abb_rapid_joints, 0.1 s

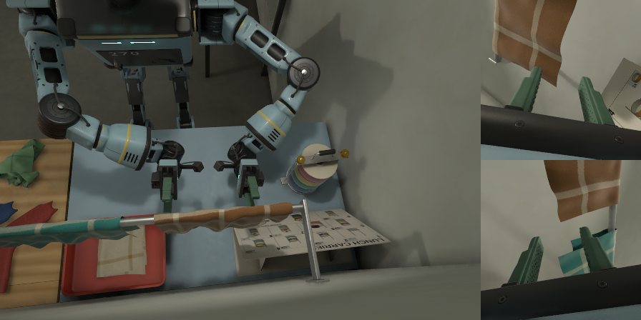R joints 116 -6 -117 75 -25 -96 22, 649 76 331, 86 -2 51, -51 9 86, 48. L joints 113 52 -114 102 -55 -75 49, 658 300 313, 86 -1 51, 51 -9 -86, 48. Torso joints 404. Base. Camera 831 164 1106, -35 14 -93, 12 99 10
T_ROB_R: MoveAbsJ [115.7,-6.3,-116.6,74.7,-25.1,-95.7,22.2], vmax, fine, tool0;
T_ROB_R: g_MoveTo 48.3;
T_ROB_L: MoveAbsJ [112.8,52.2,-114.5,101.7,-54.5,-75.3,48.6], vmax, fine, tool0;
T_ROB_L: g_MoveTo 48.4;
Set_torso [404.4];
Set_base [0.0,0.0,0.0];

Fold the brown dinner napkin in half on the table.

T_ROB_R: MoveAbsJ [115.3,-9.8,-117.9,67.2,-28.0,-94.2,23.8], vmax, fine, tool0;
T_ROB_L: MoveAbsJ [112.8,51.2,-114.6,97.0,-57.9,-77.8,53.3], vmax, fine, tool0;
